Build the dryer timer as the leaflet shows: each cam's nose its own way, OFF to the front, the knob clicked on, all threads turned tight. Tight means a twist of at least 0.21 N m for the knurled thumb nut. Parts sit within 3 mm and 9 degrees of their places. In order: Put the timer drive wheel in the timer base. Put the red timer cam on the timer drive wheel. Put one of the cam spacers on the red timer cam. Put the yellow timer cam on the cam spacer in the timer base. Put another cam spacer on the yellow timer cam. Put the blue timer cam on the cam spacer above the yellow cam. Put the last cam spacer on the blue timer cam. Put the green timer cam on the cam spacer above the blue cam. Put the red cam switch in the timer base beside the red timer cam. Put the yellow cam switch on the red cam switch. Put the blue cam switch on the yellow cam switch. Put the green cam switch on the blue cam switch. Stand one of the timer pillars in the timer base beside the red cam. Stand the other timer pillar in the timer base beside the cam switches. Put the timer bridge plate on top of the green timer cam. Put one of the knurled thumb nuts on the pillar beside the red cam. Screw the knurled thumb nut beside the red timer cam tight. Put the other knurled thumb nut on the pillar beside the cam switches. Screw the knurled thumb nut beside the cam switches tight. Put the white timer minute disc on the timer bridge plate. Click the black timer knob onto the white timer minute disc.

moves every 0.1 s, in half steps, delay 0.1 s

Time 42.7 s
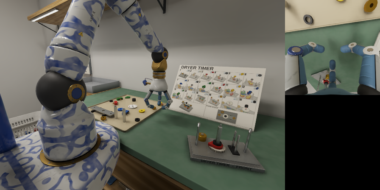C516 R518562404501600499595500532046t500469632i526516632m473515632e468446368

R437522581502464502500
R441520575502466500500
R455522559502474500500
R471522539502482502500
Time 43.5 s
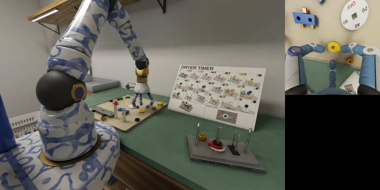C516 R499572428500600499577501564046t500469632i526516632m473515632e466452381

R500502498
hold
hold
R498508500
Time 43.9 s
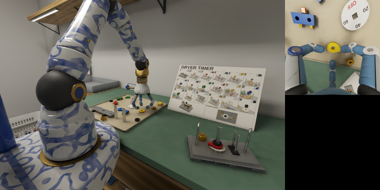C516 R499572428500600499577501564046t500469632i526516632m473515632e466452381

R496518500
R496526500500498500500e498512516
R496528502
R498526502
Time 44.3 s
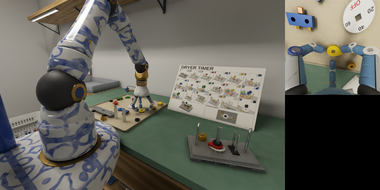C516 R499577428500600499576501565046t500469632i526516632m473515632e466454383

R500520500
R500510498
Rt500499501
Rt500501501i497498500m503498500
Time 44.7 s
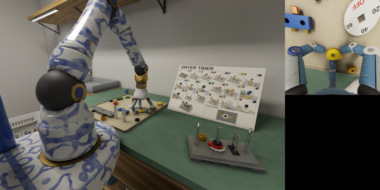C516 R498579428500600500576500565046t500470632i527515631m473515631e466456385

Rt500502500i496497499m504498499
hold
Rt500503499i496497499m504498499
Rt500503500i497498500m503498500
hold
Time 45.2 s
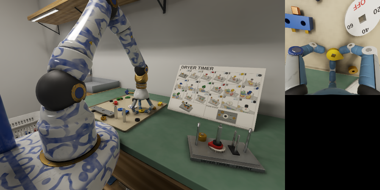C516 R498580428500600499576501565038t500471631i523513630m477513630e466456385

Ri497499500m503498500
R502498500t500502501
R502484498500502500500m502499500
R508468490500510500500i498500500
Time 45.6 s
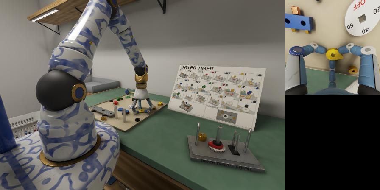C516 R498580428500600499576501565035t500473631i522512631m478512631e466456385

R518456476500522500500m502500500
R531458459500538500500
R545470445500552500500m501500500
R553476435500560500500t500499500i499500500
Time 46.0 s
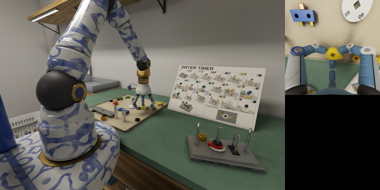C516 R502571423500600500586500551035t500474632i522512631m478512631e465451379

R555478433500564500500
R555478431500566500500
R555478431498564500500
R553478431498564500500t500502500i497499499m503499499
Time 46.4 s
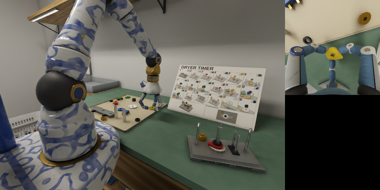C516 R514566409500600501600500505036t500474632i522512632m478512632e467448372

R553480433500564498500
R555480433500562498500m503499500
R555478431500564500500
R555478431500564500500
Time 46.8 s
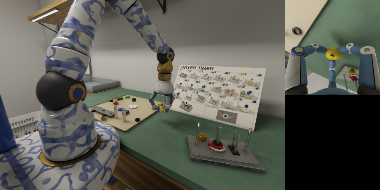C516 R528561392500600501587500451034t500475632i522512632m478512632e470446367

R555478433498564500500
R553478433498564500500
R555478431500564498500
R555478431500564498500
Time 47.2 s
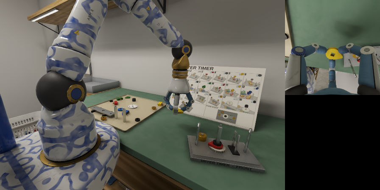C516 R538557378500600500558500419034t500475632i522512632m478512632e473447366

R553480433500562500500
R553480433500564500500
R555478433500564498500
R553478435500560498500e536520511
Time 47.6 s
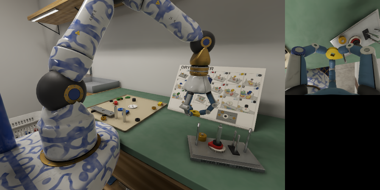C516 R550552363501600500512500401034t500475632i522512632m478512632e479449366

R551480435500558500500
R543488445500550500500
R531502461500538498500
R520512476500524498500
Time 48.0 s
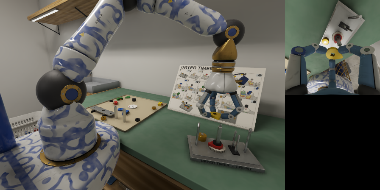C516 R562548349501600500466501406034t500475632i522512632m478512632e489455368

R508516490500510500500
R502514496
R500508500500500498500
R500504500
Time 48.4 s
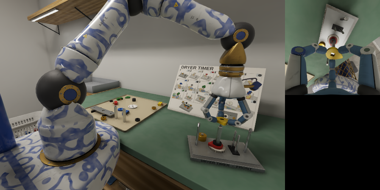C516 R564551346501600500458501409034t500475632i522512632m478512632e491457368

hold
hold
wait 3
R498506500500498502500
R498510500500496504500
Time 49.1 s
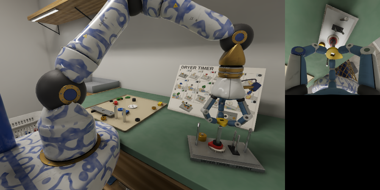C516 R564552346502600500459501409034t500475632i522512632m478512632e492457368

R498512498500496504500
R498512498502496504500
R498510500
R498510500
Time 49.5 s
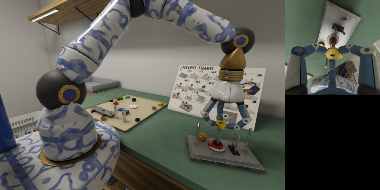C516 R563554346499600501461501408034t500475632i522512632m478512632e493458368

R498512500
R500510500
R500506500
hold
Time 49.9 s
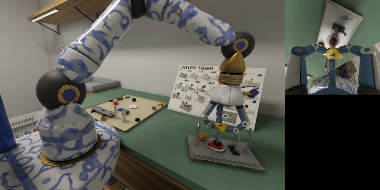C516 R563557346499600501461501408034t500475632i522512632m478512632e494459368

R500500500
hold
R500502500
R500514500
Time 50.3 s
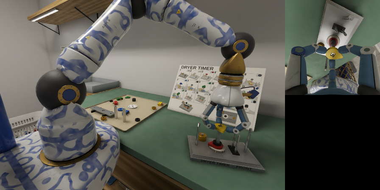C516 R563557346499600501461501408034t500475632i522512632m478512632e494459368

R500530500
R500546500
R500554500
R500546500
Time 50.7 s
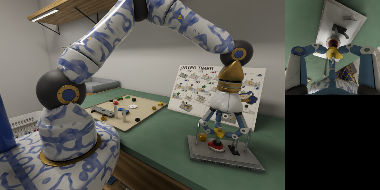C516 R563565346499600501461501408034t500475632i522512632m478512632e498462369

R500528500m502500499
Rt500499500i499500500m500501499
R500502500t500496501i502502501m498502500
Rt500495501i504503501m496503501
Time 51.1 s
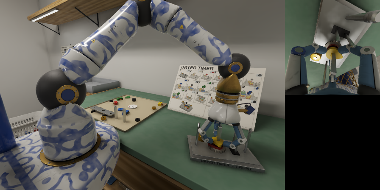C516 R563570346499600501461501408035t500475632i522512632m478512632e500464370

Ri504503501m496503501
hold
Rt500499500
hold
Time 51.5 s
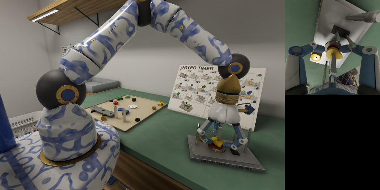C516 R563570346499600501461501408044t500470633i526515633m474515633e500464370

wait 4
R500486500
R498468500
R496440502500496500500
R494418504500492500500
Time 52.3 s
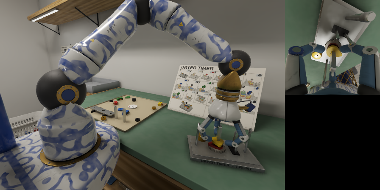C516 R563567346499600501461501408044t500470633i526515633m474515633e498462369

R484416512500478500500
R472432522500460500500t500504500i497499500m503498500
R461464531500444500500t500503500i497499499m503499499
R451490539498430500500t500503499i497498498m503498498
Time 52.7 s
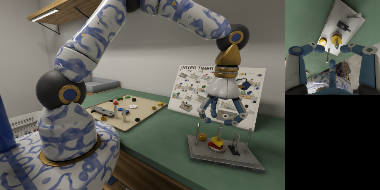C516 R559549350500600501484501401042t500472633i525515633m475514633e485451365

R447506543498424500500t500500499i499499500m501500500
R445510545500424500500t500502499i498498499m503498499
R447512541502424500500t500501501i499500501m501499501
R447512541500424500500t500501500i498499499m502499499
